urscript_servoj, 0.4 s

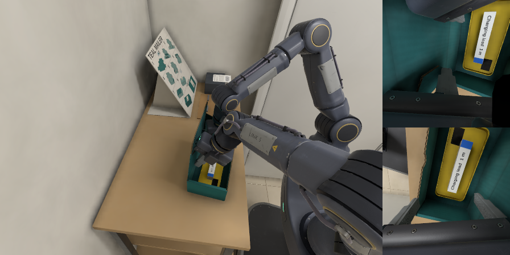R joints -16 37 14 94 -28 64 -70, 449 -48 81, -2 -1 -100, 92 40 -2, 110. L joints -3 28 31 108 -65 51 -17, 495 80 119, 47 3 -88, -88 -5 -47, 0. Torso joints 420. Base. Camera 387 474 680, 23 -68 -70, -95 -33 0
servoj([-0.2824, 0.6384, 0.2373, 1.6457, -0.4947, 1.1210, -1.2155]) # right
rq_move(0) # right
servoj([-0.0463, 0.4888, 0.5468, 1.8924, -1.1407, 0.8931, -0.3021]) # left
rq_move(255) # left
set_torso([0.420])
set_base([0.000, 0.000, 0.0000])

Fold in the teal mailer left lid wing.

servoj([-0.2843, 0.6232, 0.2326, 1.6771, -0.5031, 1.0783, -1.1923]) # right
servoj([-0.0503, 0.4949, 0.5599, 1.8729, -1.1022, 0.9185, -0.3223]) # left
rq_move(254) # left
set_base([0.000, 0.000, -0.0003])
